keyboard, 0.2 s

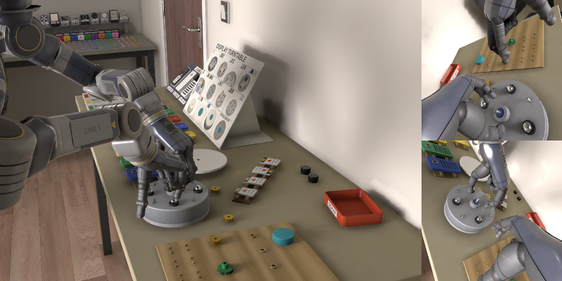R -115 485 912, 0 100 0, 58 0 82, 96, tips 15 -12 123, 22 106 124, 6 91 125, -10 40 66, -21 39 59. L -100 508 1067, 0 100 1, -81 -1 58, 48, tips 15 -15 124, 24 -78 125, 7 -78 125, -10 -40 66, -21 -39 60. Base. Camera 596, -1 36 93, 100 2 0

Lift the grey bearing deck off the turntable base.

R> x24 index -2 0 0 middle 1 -24 -39 L> x1
